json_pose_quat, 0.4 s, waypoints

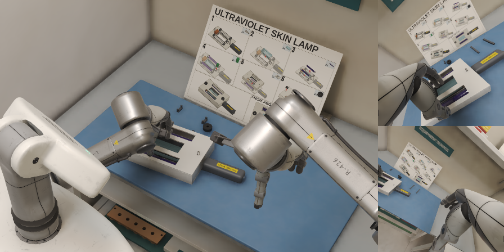R 487 -170 368, 0 0 -100, 100 0 0, 104, tips 9 -10 133, 25 112 135, 7 113 135, -11 113 131. L 634 242 99, 0 0 -100, -98 -21 0, 60, tips 12 -13 134, 25 -89 135, 7 -89 136, -11 -43 71. Base. Camera -280 -514 1315, 58 42 -70, 60 -80 2
{"right": {"position": [0.487, -0.170, 0.368], "rotation": [0.000, -0.707, -0.707, 0.001], "gripper": 0.104, "thumb": [0.009, -0.010, 0.133], "index": [0.025, 0.112, 0.135], "middle": [0.007, 0.113, 0.135], "ring": [-0.011, 0.113, 0.131]}, "left": {"position": [0.634, 0.242, 0.099], "rotation": [0.002, -0.777, 0.629, -0.001], "gripper": 0.060, "thumb": [0.012, -0.013, 0.134], "index": [0.025, -0.089, 0.135], "middle": [0.007, -0.089, 0.136], "ring": [-0.011, -0.043, 0.071]}, "base": [0.000, 0.000, 0.000]}

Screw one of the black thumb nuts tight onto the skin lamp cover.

{"right": {"position": [0.488, -0.169, 0.368]}, "left": {"position": [0.639, 0.249, 0.103], "rotation": [0.001, -0.776, 0.631, 0.000], "gripper": 0.058, "index": [0.025, -0.088, 0.135], "middle": [0.007, -0.087, 0.136]}}
